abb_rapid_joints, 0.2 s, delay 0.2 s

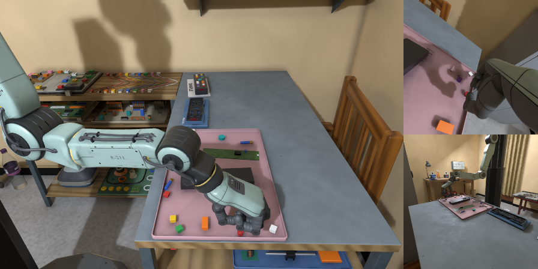R joints 29 11 88 8 -62 -12, 604 -241 834, 2 1 -100, 95 -31 1, 6, tips 22 38 129, 24 74 130, 8 52 90, -14 48 79. Torso joints 725. Camera 433 -659 1359, 17 84 -52, 98 -22 -3
MoveAbsJ [29.3,10.7,88.2,8.2,-61.9,-12.2], vmax, fine, tool0;
g_MoveTo 6.0;
Set_thumb [22.3,38.1,128.6];
Set_index [23.9,74.5,130.3];
Set_middle [8.0,52.1,89.6];
Set_ring [-13.9,48.4,79.4];
Set_torso [724.9];

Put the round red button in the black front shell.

MoveAbsJ [29.4,10.8,86.8,8.0,-60.5,-12.5], vmax, fine, tool0;
Set_thumb [22.3,38.4,128.6];
Set_index [23.8,74.5,130.2];
Set_middle [8.0,52.1,90.1];
Set_ring [-13.9,48.4,79.5];
